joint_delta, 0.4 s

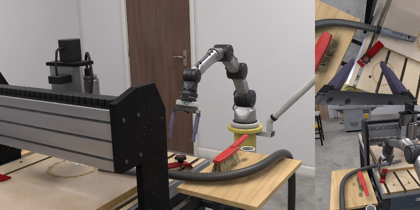R joints -3 34 15 58 0 50 165, 640 29 1000, 39 2 -92, 28 -95 10, 80. Camera 1885 838 1468, -79 -58 -22, -58 81 -5

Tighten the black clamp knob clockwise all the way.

R499355523695499290485500
